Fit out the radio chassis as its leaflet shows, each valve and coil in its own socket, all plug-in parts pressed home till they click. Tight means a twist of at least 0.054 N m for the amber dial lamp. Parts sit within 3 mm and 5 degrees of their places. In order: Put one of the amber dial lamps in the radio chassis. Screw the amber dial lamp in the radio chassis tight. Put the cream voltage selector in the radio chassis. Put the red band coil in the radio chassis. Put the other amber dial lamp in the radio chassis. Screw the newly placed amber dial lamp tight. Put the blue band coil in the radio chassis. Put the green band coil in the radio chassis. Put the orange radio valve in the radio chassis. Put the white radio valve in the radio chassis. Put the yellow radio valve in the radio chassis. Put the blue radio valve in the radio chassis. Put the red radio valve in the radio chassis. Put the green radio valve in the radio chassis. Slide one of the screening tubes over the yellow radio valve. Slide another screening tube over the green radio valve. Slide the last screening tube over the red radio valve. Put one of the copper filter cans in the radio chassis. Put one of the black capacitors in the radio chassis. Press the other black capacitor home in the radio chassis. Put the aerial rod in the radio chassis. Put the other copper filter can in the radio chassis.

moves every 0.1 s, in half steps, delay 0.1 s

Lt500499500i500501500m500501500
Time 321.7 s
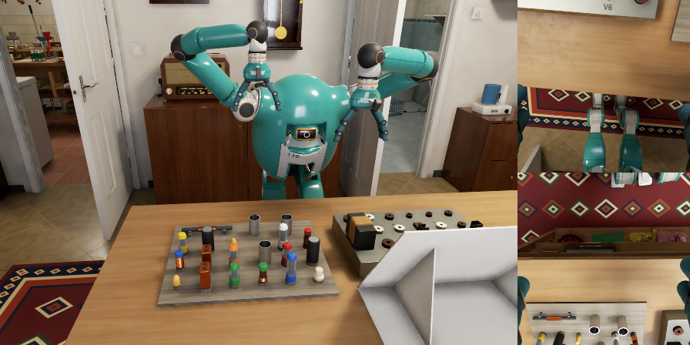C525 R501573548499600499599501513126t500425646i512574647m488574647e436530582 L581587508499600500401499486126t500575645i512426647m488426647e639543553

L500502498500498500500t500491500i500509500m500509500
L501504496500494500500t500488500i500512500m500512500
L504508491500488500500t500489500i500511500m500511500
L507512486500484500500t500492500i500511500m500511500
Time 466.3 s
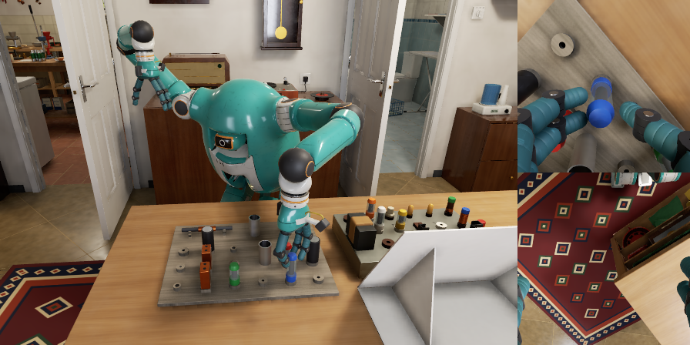C525 R407573558499600500589501455126t500425646i512574647m488574647e373530623 L524630417500600500437500422027t500523645i512478647m488478646e562567481

Li500505500
Lt500496500i500504500m500505500
Lt500496500i500504500m500505500
Lt500496500i500505500m500505500
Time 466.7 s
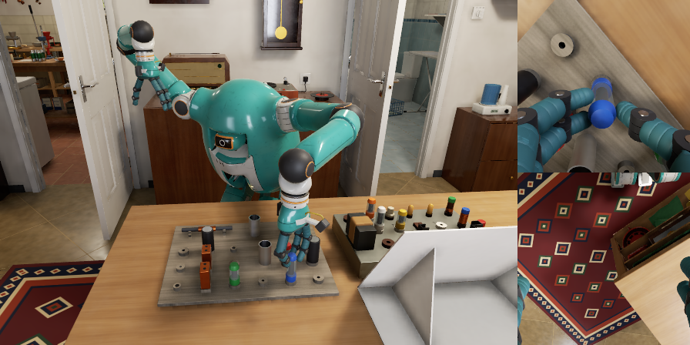C525 R407573558499600500589501455126t500425646i512574647m488574647e373530623 L524631417500600500437500422017t500518645i512484646m488483647e562567481

L500490500t500501500i500505500m500499500
L500478500t500495498i500503499m500505498
L504460501500502500500t500485494i500510496m500512495
L511444504500504500500t500481491i500512494m500515494
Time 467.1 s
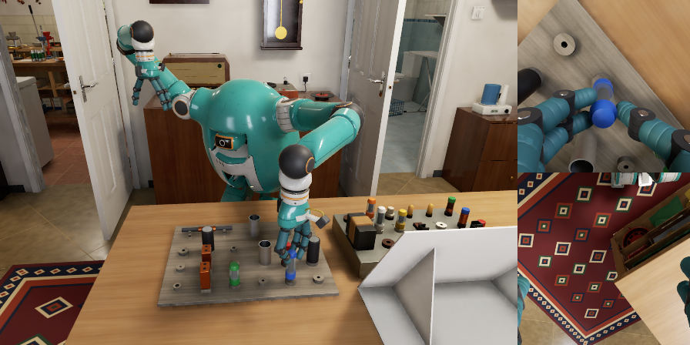C525 R407573558499600500589501455126t500425646i512574647m488574647e373530623 L524627417500600500437500423015t500518645i512486647m488485647e562566481

L531432509500504500500
L551430517500506500500t500483493i500512495
L569438523500508500500m500515494
L582452526500506500500i500513495
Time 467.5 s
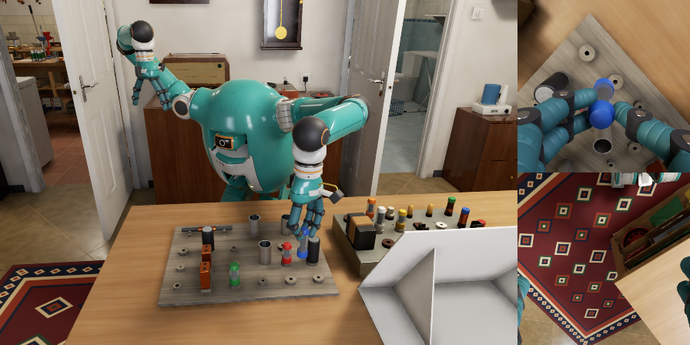C525 R407573558499600500589501455126t500425646i512574647m488574647e373530623 L532613420500600500434499425013t500516644i512487646m488485646e566562484

L589466528502506500500
L591476530502506500500
L594480531500506500500
L596482531500506500500
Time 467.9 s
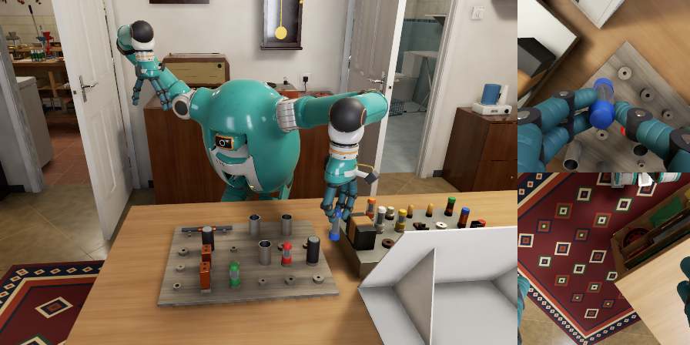C525 R407573558499600500589501455126t500425646i512574647m488574647e373530623 L552606427500600500430500428013t500516645i512487646m488485646e579560493

L594484531502506500500
L593484529502506500500
L595484529500508498500
L596486531500508498500
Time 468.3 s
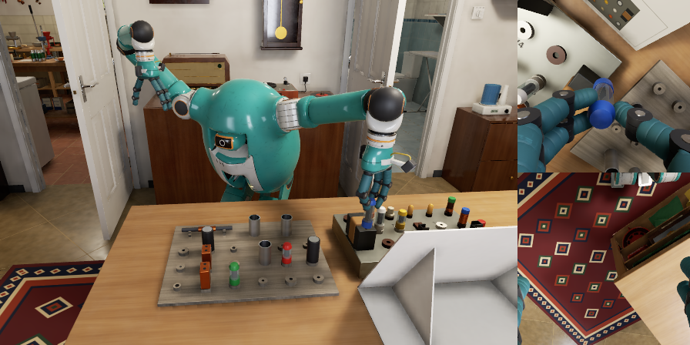C525 R407573558499600500589501455126t500425646i512574647m488574647e373530623 L573602434500600500427500432013t500516645i512487646m488485646e590560502

L594492533500506500500
L594502531500506500500
L588524526502506500500
L578544525502506500500e524514531
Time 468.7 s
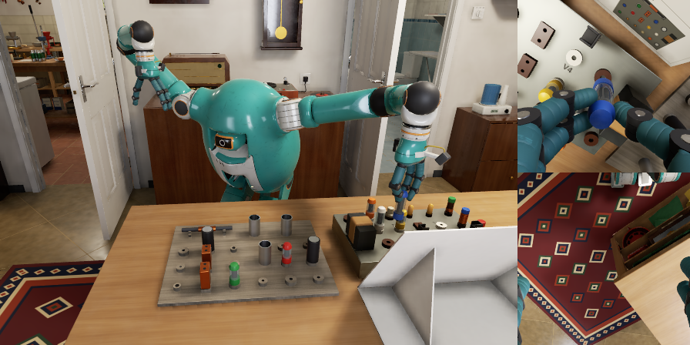C525 R408573558499600500589501455126t500425646i512574647m488574647e373530623 L594601441500600500423500436013t500516645i512487646m488485646e597561512

L554556518500504498500
L529558510498504500500
L514548505500504500500
L504534501t500481492i500515494m500517494
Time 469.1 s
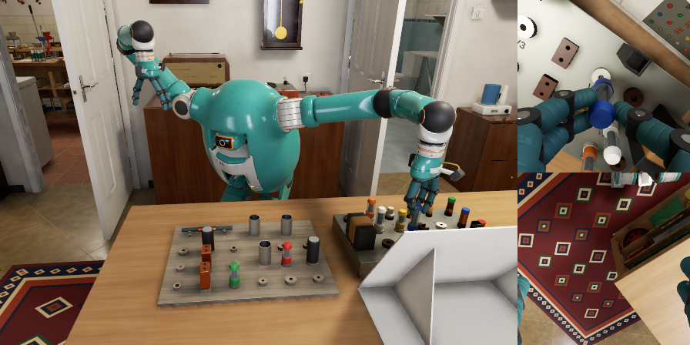C525 R408573558499600500589501455126t500425646i512574647m488574647e373530623 L604613444500600500421500439013t500516645i512487646m488485646e601563517

L500516500t500484493i500513495m500515494
hold
L500500500
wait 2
L500502500501500498500
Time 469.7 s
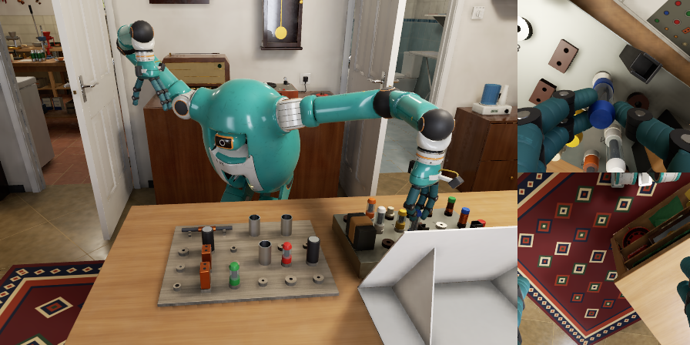C525 R407573558499600500589501455126t500425646i512574647m488574647e373530623 L604617444500600500421500439013t500516645i512487646m488485647e602564518

L500506498
L500508498501500498500
L500508500
L500510500
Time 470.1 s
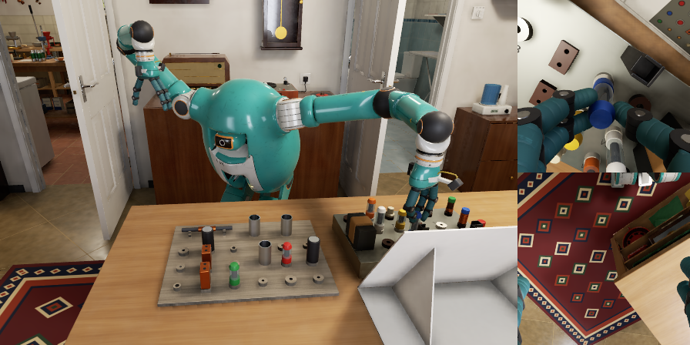C525 R407573558499600500589501455126t500425646i512574647m488574647e373530623 L604618444502600501421502439013t500516645i512487646m488485647e601564517

L500512500
L500508500
hold
hold
